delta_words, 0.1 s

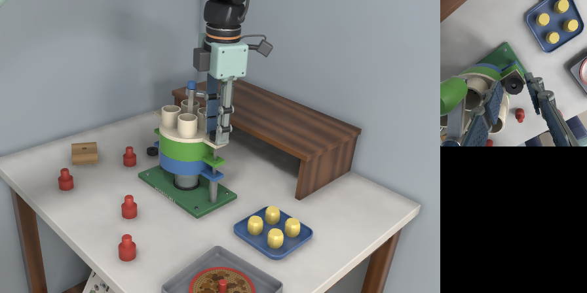R 18 422 851, 0 100 0, 42 0 -91, 40. Base. Camera 607, 3 48 88, 100 -6 0

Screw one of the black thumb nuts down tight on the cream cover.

R ccw 16 close 25 B500500500
